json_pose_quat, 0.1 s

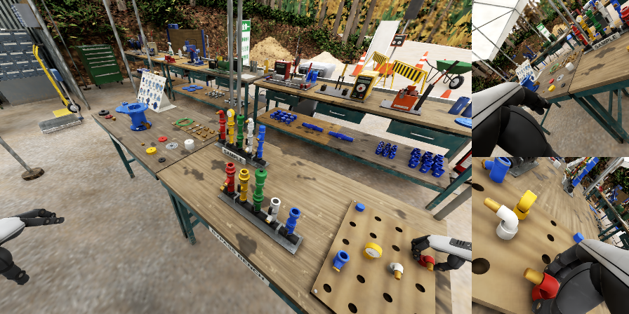R 284 -645 20, 0 0 -100, 91 42 0, 23, tips 15 26 124, 24 63 126, 6 65 125. L 373 389 229, 26 -2 -97, -96 10 -26, 96, tips 15 12 123, 21 -106 124, 4 -106 125. Base. Head -8 38. Camera 134 -12 620, 78 -11 -61, -14 -99 0
{"right": {"position": [0.284, -0.645, 0.020], "rotation": [0.001, -0.537, -0.844, 0.000], "gripper": 0.023, "thumb": [0.015, 0.026, 0.124], "index": [0.024, 0.063, 0.126], "middle": [0.006, 0.065, 0.125]}, "left": {"position": [0.373, 0.389, 0.229], "rotation": [0.089, -0.664, 0.736, -0.096], "gripper": 0.096, "thumb": [0.015, 0.012, 0.123], "index": [0.021, -0.106, 0.124], "middle": [0.004, -0.106, 0.125]}, "base": [0.000, 0.000, 0.000], "head": [-0.139, 0.661]}

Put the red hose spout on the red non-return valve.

{"right": {"position": [0.284, -0.644, 0.024], "gripper": 0.008, "thumb": [0.016, 0.039, 0.121], "index": [0.023, 0.057, 0.124], "middle": [0.006, 0.060, 0.124]}, "head": [-0.138, 0.661]}
